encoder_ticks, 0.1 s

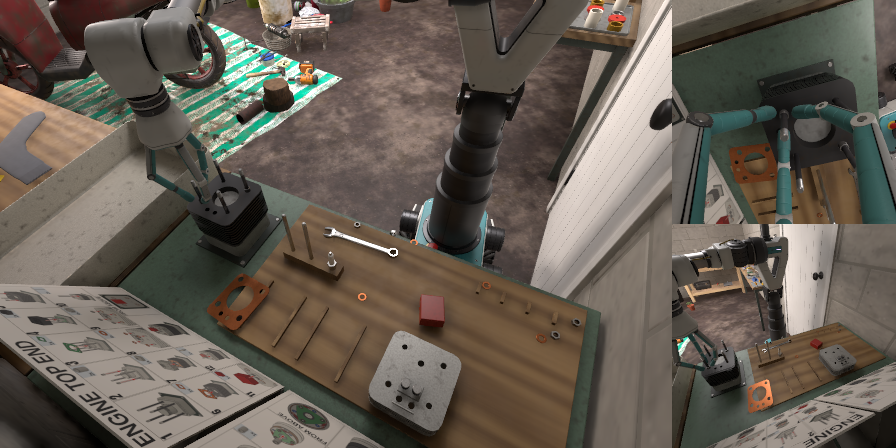R joints 77 86 -71 112 89 -93 -98, 464 -523 142, 0 0 -100, -56 83 0, 22, tips 0 -17 200, 15 8 199, -15 8 199. Torso joints 317. Base. Camera 846 -64 662, -57 -25 -78, -32 94 -7
2923,3021,1244,3320,3066,989,929,22,0,-17,200,15,8,199,-15,8,199,317,0,0,2048

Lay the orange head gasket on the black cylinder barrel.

2931,3020,1252,3319,3073,973,930,22,0,-17,200,15,8,200,-15,8,198,317,0,0,2048
